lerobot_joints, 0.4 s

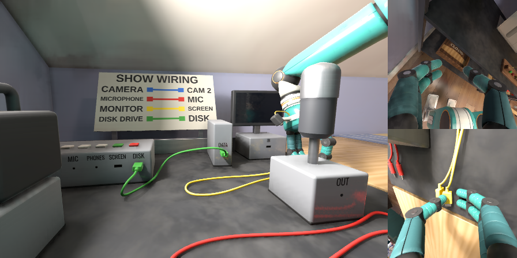R joints 128 83 -122 81 120 -89 12, 455 -446 803, -44 0 -90, 90 -1 -44, 17, tips 0 -19 146, 12 16 146, -12 15 147. L joints -24 27 -16 127 -6 -25 147, 237 236 547, 68 -18 -72, 23 -87 44, 40, tips 0 29 145, 12 -28 146, -12 -28 146. Torso joints 354. Base. Camera 178 -32 936, 93 -35 -12, -35 -94 0
{"right_j1.pos": 128.0, "right_j2.pos": 83.4, "right_j3.pos": -122.4, "right_j4.pos": 80.6, "right_j5.pos": 119.8, "right_j6.pos": -88.9, "right_j7.pos": 12.4, "right_grip.pos": 14, "right_thumb_x.pos": 0.0, "right_thumb_y.pos": -18.8, "right_thumb_z.pos": 146.3, "right_index_x.pos": 11.5, "right_index_y.pos": 15.6, "right_index_z.pos": 146.4, "right_middle_x.pos": -11.5, "right_middle_y.pos": 15.5, "right_middle_z.pos": 146.6, "left_j1.pos": -23.9, "left_j2.pos": 27.2, "left_j3.pos": -15.9, "left_j4.pos": 126.7, "left_j5.pos": -6.2, "left_j6.pos": -24.5, "left_j7.pos": 147.2, "left_grip.pos": 32, "left_thumb_x.pos": 0.0, "left_thumb_y.pos": 29.3, "left_thumb_z.pos": 145.3, "left_index_x.pos": 11.5, "left_index_y.pos": -27.7, "left_index_z.pos": 146.3, "left_middle_x.pos": -11.5, "left_middle_y.pos": -28.0, "left_middle_z.pos": 146.5, "t1.pos": 353.8, "forward.pos": 0.0, "left.pos": 0.0, "turn_left.pos": 0.0}

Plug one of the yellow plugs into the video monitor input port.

{"right_j1.pos": 131.0, "right_j2.pos": 92.4, "right_j3.pos": -121.5, "right_j4.pos": 92.7, "right_j5.pos": 112.6, "right_j6.pos": -80.3, "right_j7.pos": 17.9, "right_grip.pos": 14, "right_thumb_x.pos": 0.0, "right_thumb_y.pos": -18.0, "right_thumb_z.pos": 145.4, "right_index_x.pos": 11.5, "right_index_y.pos": 16.9, "right_index_z.pos": 146.4, "right_middle_x.pos": -11.5, "right_middle_y.pos": 17.8, "right_middle_z.pos": 146.6, "left_j1.pos": -23.9, "left_j2.pos": 27.2, "left_j3.pos": -15.9, "left_j4.pos": 126.7, "left_j5.pos": -6.2, "left_j6.pos": -24.5, "left_j7.pos": 147.2, "left_grip.pos": 32, "left_thumb_x.pos": 0.0, "left_thumb_y.pos": 29.2, "left_thumb_z.pos": 144.8, "left_index_x.pos": 11.5, "left_index_y.pos": -27.5, "left_index_z.pos": 146.4, "left_middle_x.pos": -11.5, "left_middle_y.pos": -27.9, "left_middle_z.pos": 146.9, "t1.pos": 353.8, "forward.pos": 0.0, "left.pos": 0.0, "turn_left.pos": 0.0}
